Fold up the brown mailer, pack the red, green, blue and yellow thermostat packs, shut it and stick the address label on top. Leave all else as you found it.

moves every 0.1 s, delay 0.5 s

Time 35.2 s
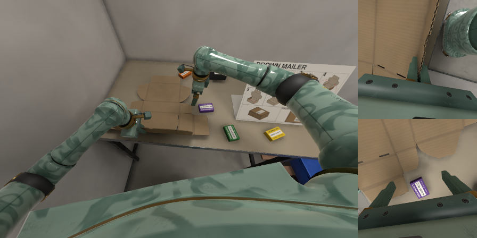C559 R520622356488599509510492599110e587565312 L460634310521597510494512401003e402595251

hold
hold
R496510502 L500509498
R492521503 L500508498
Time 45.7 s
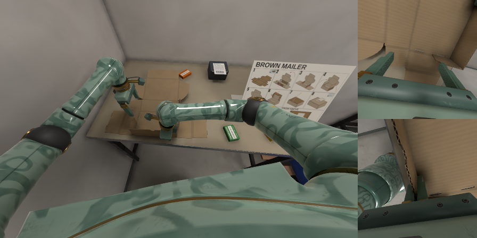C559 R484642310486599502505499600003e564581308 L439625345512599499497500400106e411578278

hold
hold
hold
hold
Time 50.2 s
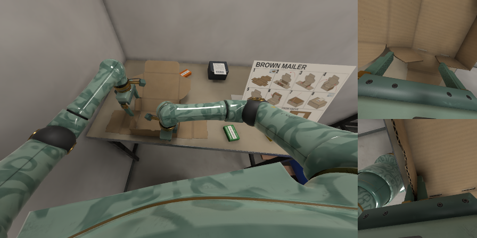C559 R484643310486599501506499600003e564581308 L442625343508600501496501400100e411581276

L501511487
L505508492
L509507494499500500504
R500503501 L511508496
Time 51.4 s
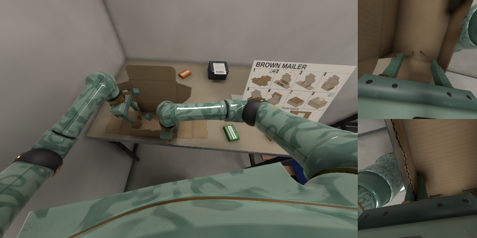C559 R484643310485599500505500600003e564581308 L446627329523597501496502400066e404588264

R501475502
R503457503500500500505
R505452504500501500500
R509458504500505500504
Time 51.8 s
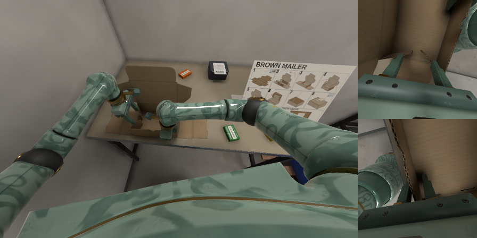C559 R484642310486599500506500600026e564580308 L447627329523597501496502400066e405588264

R511473505499511500500
R513488506498516499504
R515496506497518499500e513497499
R517499506497518500504
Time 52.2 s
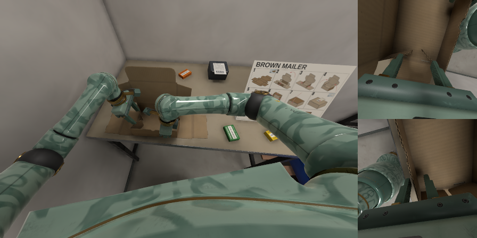C559 R485629311486599501505500600031e566572313 L447627329523597501496502400066e405588264

R517500506498518500500
R517499506498519499503
R517499506498519499500
R517499507498519500504
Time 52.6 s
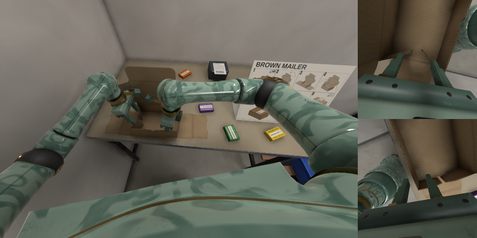C559 R490620313487599502523501597039e571567315 L447627329523597501496502400066e405588264

R517499507498518500500
R517499507497518499504
R517499506497519499500
R517499506498519500503
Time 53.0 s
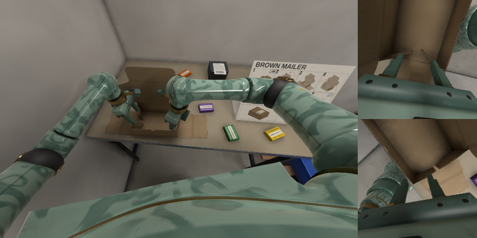C559 R498620316488599502549505587046e577565315 L447627329523597501496502400066e405588264

R517499506498518500500
R517499506498518499504
R517499506498519499500
R517499506498519500504
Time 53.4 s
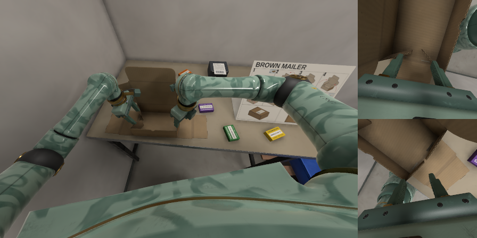C559 R505619319489599501571507570054e584563314 L447627329523597501496502400066e405588264

R517499506498518500500
R517499506498518499504
R516500506498518499500
R516501506498518500503
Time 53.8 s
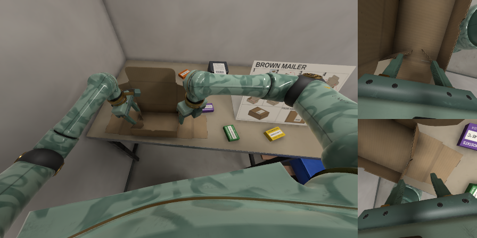C559 R512619322490599502588508548061e590561312 L447627329523597501496502400066e405588264

R515503505498518500500
R514508504498517500500
R515525503498511499500
R517542502
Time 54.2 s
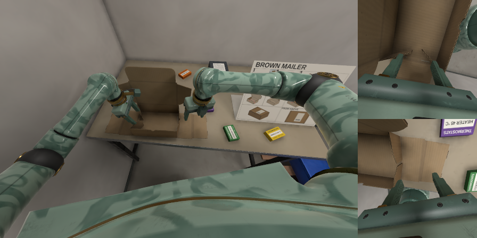C559 R520619325491600501597509522069e596559311 L447627329523597501496502400066e405588264

R516549500
R512547500
R507535500
R502521499
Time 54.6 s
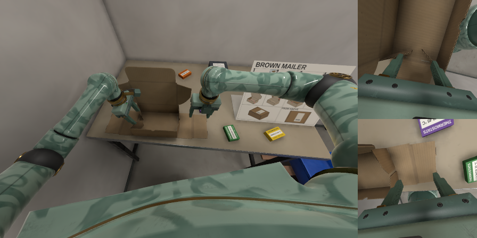C559 R525620327491600501600509499072e600559309 L447627329523597501496502400066e405588264

R500509499
hold
R499504500
hold
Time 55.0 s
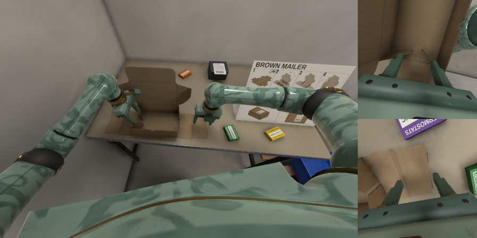C559 R532641327492600500600508495072e602569303 L447627329523597501496502400066e405588264

hold
R496503500
R493503500
R490503501
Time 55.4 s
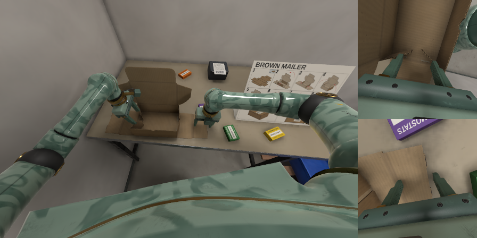C559 R532644327493600500600507495071e601569303 L447627329523597501496502400066e405588265

R488502501
R488498501
R491493500
R494486500 L500507498
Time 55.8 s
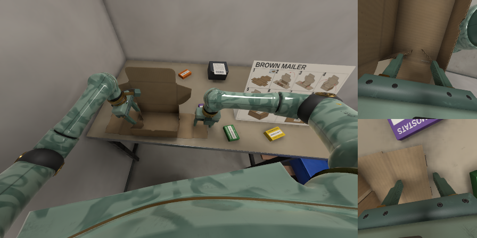C559 R532644327494600500600506495073e600570303 L447627329523597501496502400066e405588265

R493481500
R490479500
R487479501
R484481501
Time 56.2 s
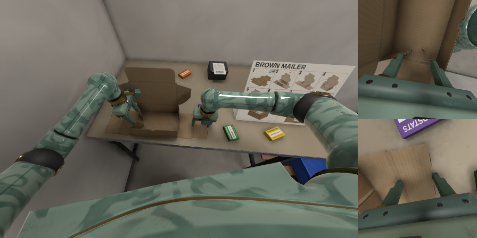C559 R529644327494600500600506495073e598570304 L447627329523597501496502400066e405588264

R482482501
R481485501
R479488501
R479491501
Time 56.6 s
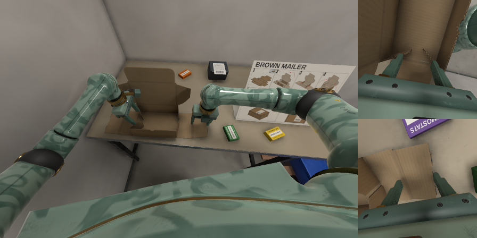C559 R527637328493600500600507495073e598566306 L447627328522597501496502400066e405588264

R483493500501500503478
R504492499503500509500
R526492498506500516460
R541493498508501519460
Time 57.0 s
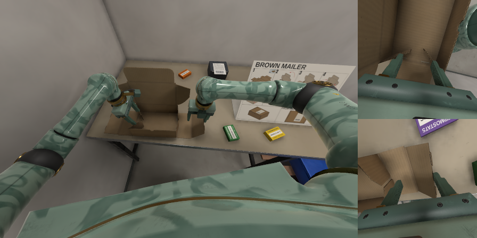C559 R521630328493600500600507495074e593564310 L447627328522597501496502400066e405588264

R545498497508502518477
R541511497507502517500
R534524498506502516500
R522533499504501513500
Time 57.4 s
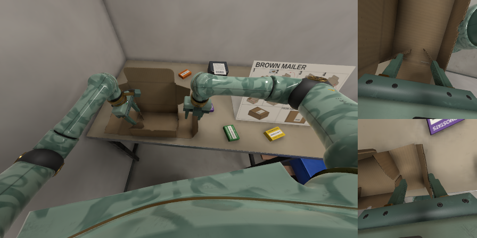C559 R519626328489599502599511495052e595563310 L447627328523597501496502400066e405588264

R511534500502501509500
R503522500
R500508500501500501500
hold
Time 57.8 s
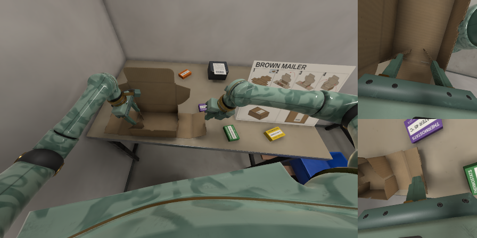C559 R538628327461591513592540495000e623560286 L447627328523597501496502400066e405588264

R500499500500500500500
hold
R499500501
R498502501
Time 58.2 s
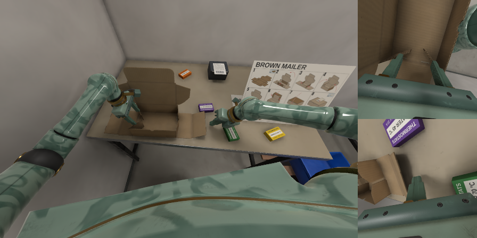C559 R542639327452586516587550496000e625562282 L447627328523597501496501400066e405588264

R491508502
R484513503500499500500
R480503503
R480489502501500501500
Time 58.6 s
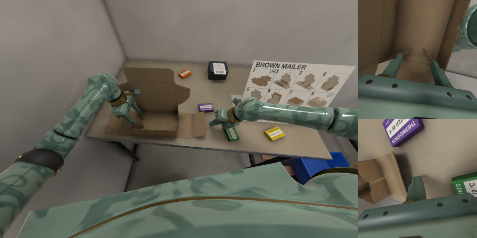C559 R542639327452586517587550496000e625562282 L447627328522597501496502400066e405588264

R481479501502501503500
R481476501503502503511
R479477502504502503500
R477480502503502502512
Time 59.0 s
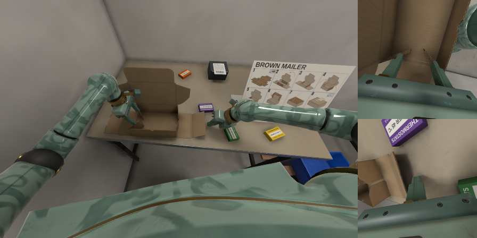C559 R538642327451586516587550497000e621567285 L447627328523597501496501400066e405588264

R475482502
R474483502499499501523
R473486502
R472490502498499501524
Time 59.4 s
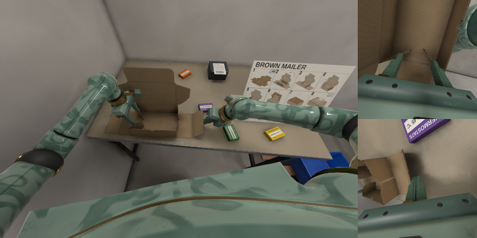C559 R530633328449584520585553497011e619567287 L447627328522597500496501400067e405588264

R471494502498499500500
R471495502498498500500
R473496502499499502500
R476497503501501505493
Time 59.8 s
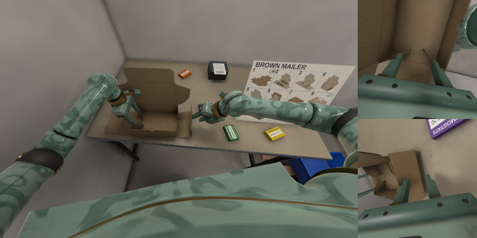C559 R521627328448583522584554497045e616569290 L447627328522597500496501400068e405588265

R478502505503502505500
R480508507504503504496
R483512508505503498500
R487514509505504491493
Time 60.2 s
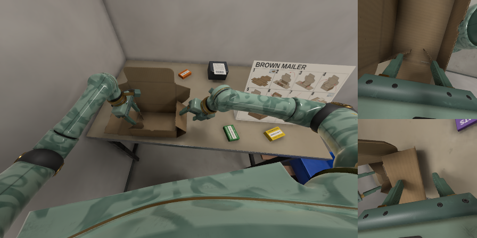C559 R509623329447583518584554497069e607572297 L447627328522597501496502400066e405588264

R492513509504504486500
R496513507504503484494
R499514508505503482500
R500515508505503482495
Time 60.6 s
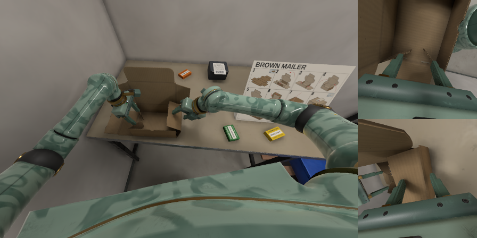C559 R498624331442578523580560497058e598578299 L447627328522597501496502400066e405588264

R501515507505502482500
R501516507504501482497
R502516506503501481500
R502513505503501483491
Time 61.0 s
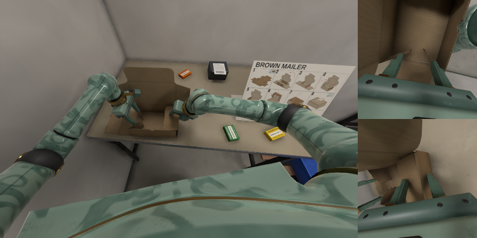C559 R495630334460586531590543497046e586581303 L447627328522597501496502400066e405588264

R502507502502501489500
R504504501500500494492
R506503501
R505502501500500498490e502497503
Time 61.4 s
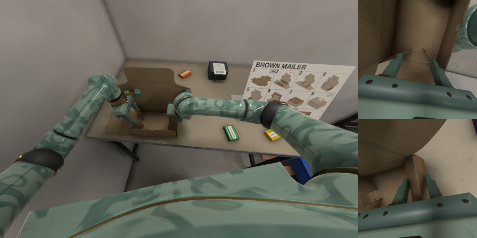C559 R495636337485591538598518497039e574582306 L447627328523597501496501400066e405588264

R506501501500500498490
R505500501500500498490
R506500500500500498490
R505500500500500498491
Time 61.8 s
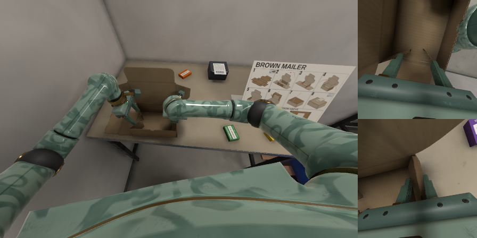C559 R496638337498591541600504497026e569582307 L447627328523597500496501400066e405588264

R504504501
R503508501
R503512501
R502516501
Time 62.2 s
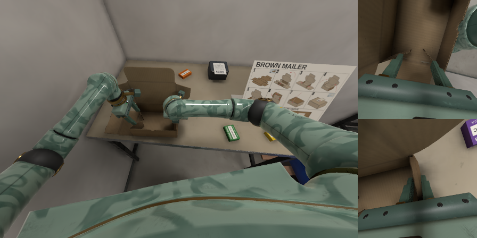C559 R498638337500591541600501497017e569581308 L447627328523597500496501400066e405588264

R502517501
R501516500
R501518500499500500497
R501520500499500500505
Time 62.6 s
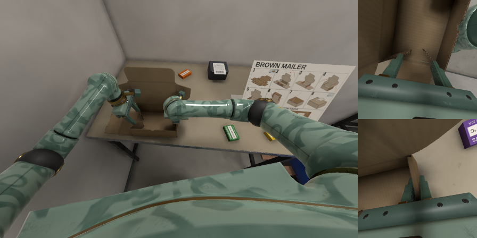C559 R498639338501591541600500497012e569581308 L447627329523597501496502400066e405588265

R501519501
R501518502
hold
hold
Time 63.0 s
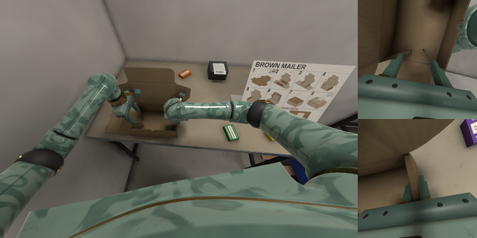C559 R498642338501591541600500497010e569582307 L447627329523597501496502400066e405588265

hold
hold
hold
hold
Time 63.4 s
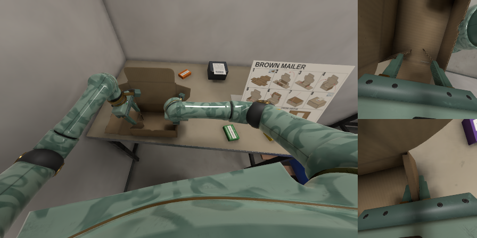C559 R498643338501592539600500497009e568583307 L447627329523597501496502400066e405588265

hold
hold
hold
hold
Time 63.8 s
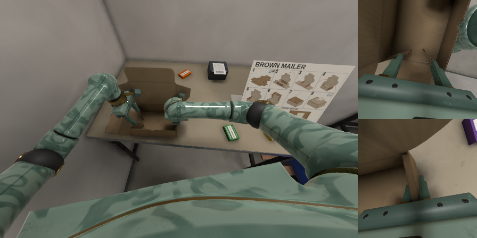C559 R498643338501592539600500497009e568583307 L447627329523597501496502400066e405588265

hold
hold
hold
hold
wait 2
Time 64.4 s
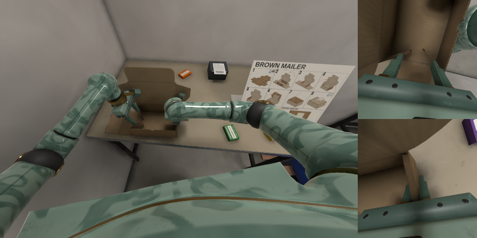C559 R498643338501592539600500497009e568583307 L447627329523597501496502400066e405588265

hold
hold
hold
R501518502
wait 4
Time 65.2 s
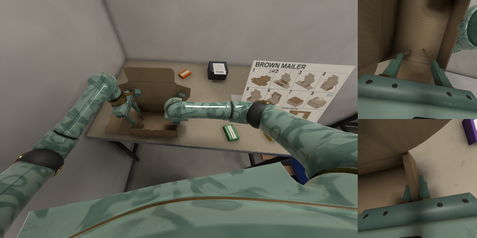C559 R498643338501592539600500497009e568583307 L447627329523597501496502400066e405588265

hold
R501517502
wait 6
R501517502503500499509
R501518502503500499510
hold
hold
hold
hold
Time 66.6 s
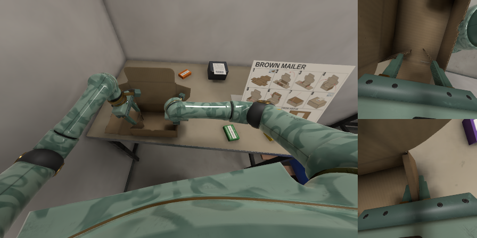C559 R498643338501592539600500497009e568583307 L447627329523597501496502400066e405588265

R502518502503501499492
hold
hold
hold
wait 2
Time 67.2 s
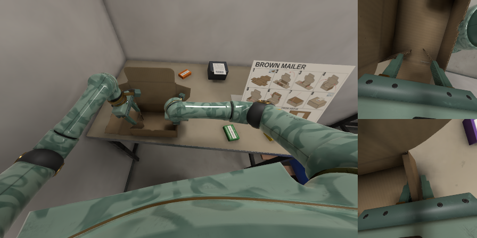C559 R498643338501592539600500497018e569583307 L447627329523597501496502400066e405588265

R502518502
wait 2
R502509502
R502501502503501497507
R503497503507500492500
R504495503510499486511
R504494501510499483500e477499501
R503495500509499483500
R502501500507500489500
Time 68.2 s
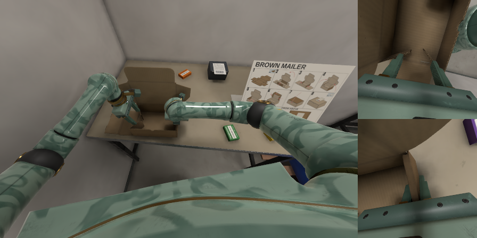C559 R498643337501592538600501497011e569583307 L447627328523597501496502400066e405588265

R501508500
R502514500
R502518500
hold
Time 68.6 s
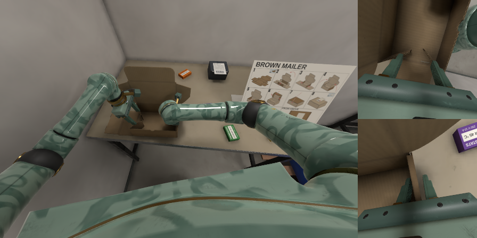C559 R500640338517586549598482498026e561582307 L447627328523597501496502400066e405588264

R503514500
hold
hold
R502505502501500502500
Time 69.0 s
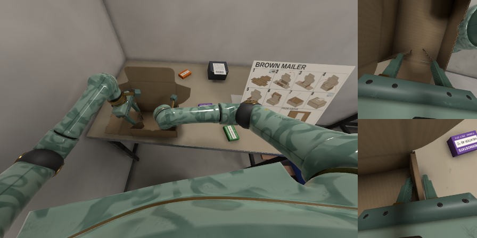C559 R500640338522582552597476497026e559583307 L447627329523597501496502400066e405588265

R501498502500501506500
R500498503499501509500
R499501502497501512500
R497502500495501514500
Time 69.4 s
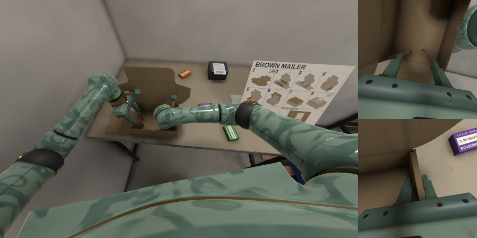C559 R500641338522584550597476497026e559583307 L447627329523597501496502400066e405588265

R496502499495500513492
R498503500497500508500
R499504500
hold
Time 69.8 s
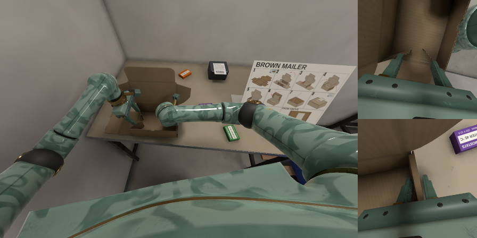C559 R500641338515587546599485497026e564583307 L447627328523597500496501400066e405588264

hold
R499501500499500500493
hold
R501501501500500500500
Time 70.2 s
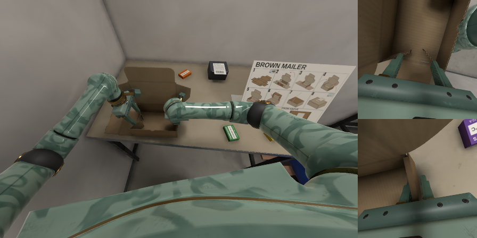C559 R499642338502591541600500496018e569583306 L447627328523597500496501400066e405588264

R501501501500500500495
Re500497502
hold
hold
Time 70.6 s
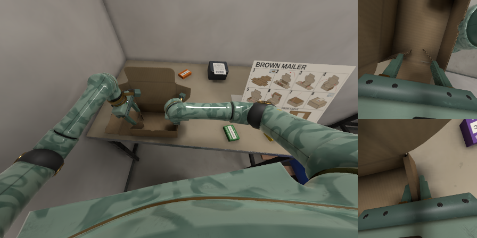C559 R499642338502591541600500496011e569583306 L447627328523597500496501400066e405588264

hold
B500494505
B500483515
B501470526
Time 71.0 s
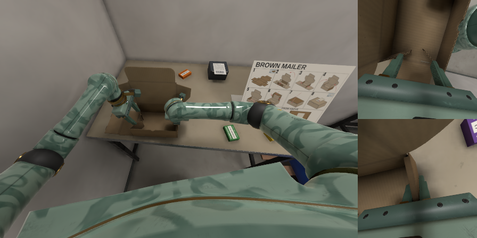C559 R499642338501591541600500497009e569582307 L447627328523597501496501400066e405588264

B501460534
B502452541
B502446546
B503443548
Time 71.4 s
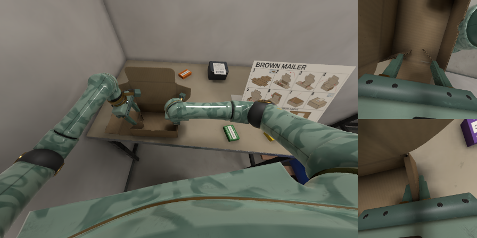C559 R499642338501591541600500496009e571582307 L448627329523597501496502400065e407588264

B503443548
B502446546
B502451542
B502460535
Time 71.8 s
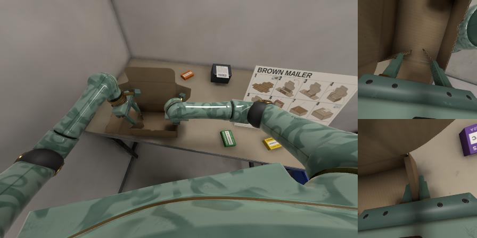C559 R499642338501591540600500496009e571582308 L447627329523597501496502400066e408588263

B501470526
B500482515
hold
hold
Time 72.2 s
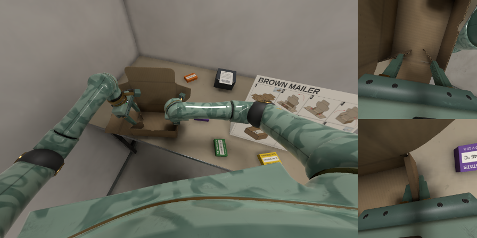C559 R499642337501591540600500496009e569582306 L447627328523597501496502400066e405588264

hold
hold
R501502500500500500500 L490481504499500500495
R501503500 L480464507498498501500
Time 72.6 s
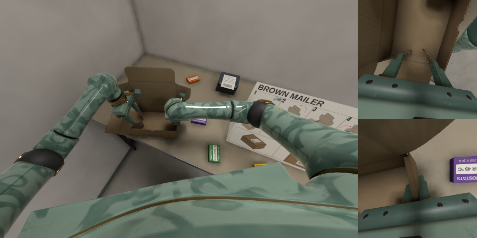C559 R499642337501591540600500496009e569582306 L447627328523597501496502400066e405588264

R501504500 L480469507499492501500
L486487504498486501500
L489496503497483502500
L489498502497481502503
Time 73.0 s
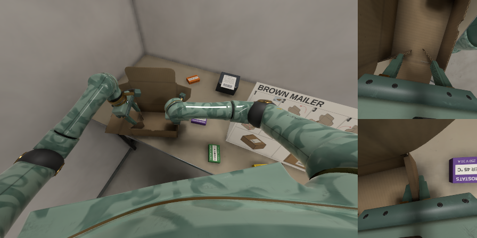C559 R499642338501591540600500496009e569582307 L447627328523597501496502400066e405588264

L489499501497481501500
L489499501497481501500
L489500501497481502500e496498498
L489500501497481502500
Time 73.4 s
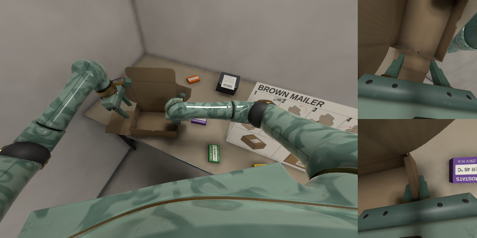C559 R499642338501591541600501497009e570582307 L440616331522598500511498401061e399580267

L489501501497481501500
L489500501497481501503
L489500501497481502500
L489500501497481502500
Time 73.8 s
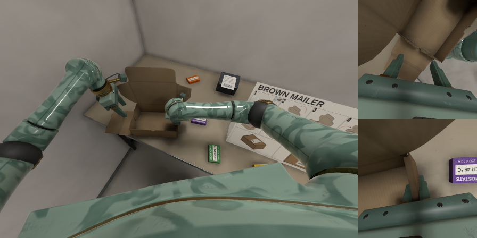C559 R499642338501591541600501497009e570582307 L435616331520598502535494406064e396578266

L488500501497481501500
L488500501497481501500
L489500501497482502500
L489500500497482502503
